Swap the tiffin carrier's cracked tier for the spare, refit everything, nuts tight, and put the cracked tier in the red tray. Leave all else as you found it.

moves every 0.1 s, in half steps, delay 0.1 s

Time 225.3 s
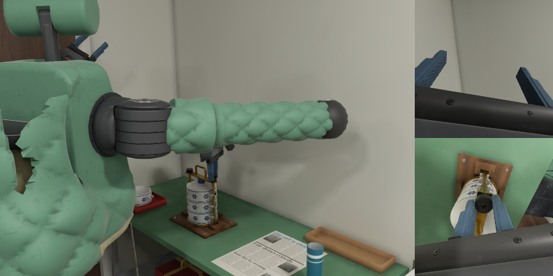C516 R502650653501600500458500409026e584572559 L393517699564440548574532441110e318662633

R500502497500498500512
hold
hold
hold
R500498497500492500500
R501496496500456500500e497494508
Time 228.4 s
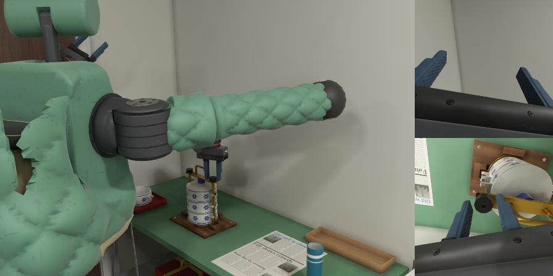C516 R502651653500600500407500537038e583559563 L392517699564440548574532441110e319663633

R502496497500392500500 Le502500504
R501496498500400500500
R500498497500440500500
R501496498500478500500
hold
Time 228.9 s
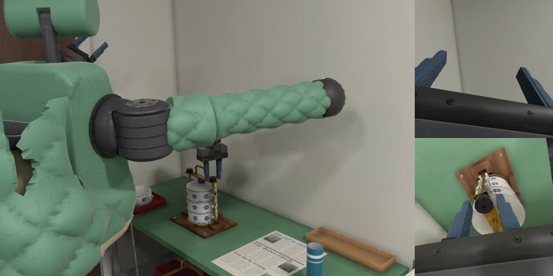C516 R502651653500600499412500452038e582557563 L392517699564440548574532441110e319663634

hold
hold
hold
R498496496
R499496494
R501496496
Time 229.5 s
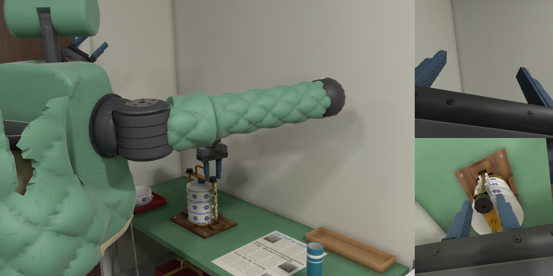C516 R502651652500600499413500451038e582557563 L392517699564440548574532441110e319663633

hold
hold
R500498497502500501462
hold
hold
hold
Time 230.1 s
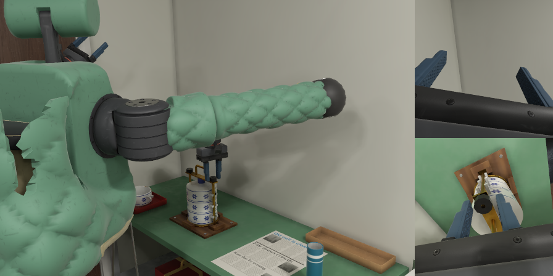C516 R502651652500600500413500451032e583557563 L392517699564440548574532441110e319663633

hold
hold
R500496497500524500500
R500496497500568500500e495502509
R500496497500596500500 Le502498501
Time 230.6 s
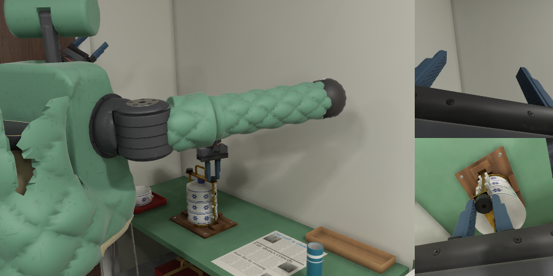C516 R502651652500600500407500464026e583558562 L393518699564440548574532441110e319663633

R500496497500604500500
R500496497500608500500
R500496497500608500500e498512506
R500496497500608500500
R501496498500606500500e498510509
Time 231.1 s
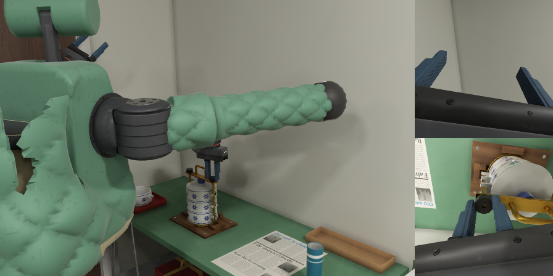C516 R502651652500600500419500559026e583559562 L393517699564440548574532441110e319663633

R501496498500606500500
R502496497500608500500e498508506
R502496497500606500500
R502496497500606500500
R501496496500606500500e499512504
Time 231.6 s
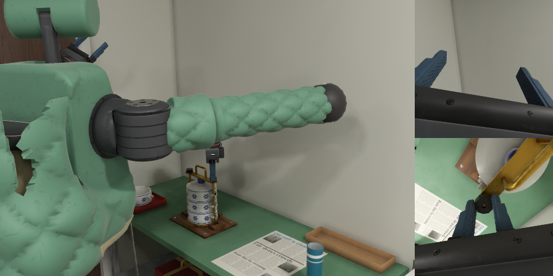C516 R502651653500600500507500600026e583561562 L392518699564440548574532441110e319663634

R501496496500606500500 Le500498500
R501496496500606500500
R501496496500608500500
R501496496500608500500
R501496496500608500500
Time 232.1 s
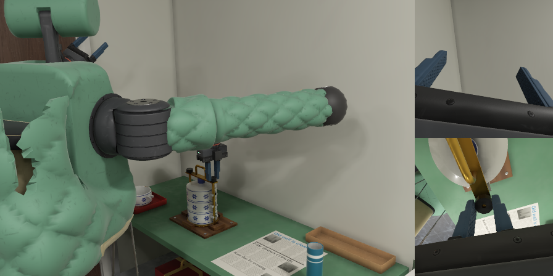C516 R502651653500600500588500547026e583563561 L392518699564440548574532441110e319663633

R501496496500608500500e498518503
R501496496500606500500 Le502498501
R501496496500606500500e496514505
R501496496500606500500 Le504502505
R501496496500606500500e496514505
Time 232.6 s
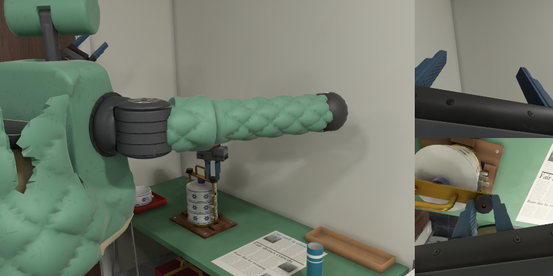C516 R502651653500600500586500449026e584567560 L392517699564440548574532441110e318662633

R501496496500606500500 Le505502506
R499496494500606500500e497508508
R499496494500606500500 Le505502506
R501496496500606500500
R498496496500608500500
